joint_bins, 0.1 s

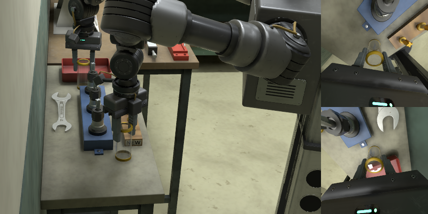R joints 104 5 -127 63 -63 28 52, 644 -142 75, 0 0 -100, 99 14 0, 42. L joints 114 30 -126 127 -59 4 -35, 427 228 76, 0 0 -100, -59 -81 0, 42. Torso joints 730. Base. Camera 210 1352 786, 10 -87 -48, -99 -15 7

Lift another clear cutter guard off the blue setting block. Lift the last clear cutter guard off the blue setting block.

128 128 128 128 128 128 128 140 128 128 128 128 128 127 128 140 128 128 128 128
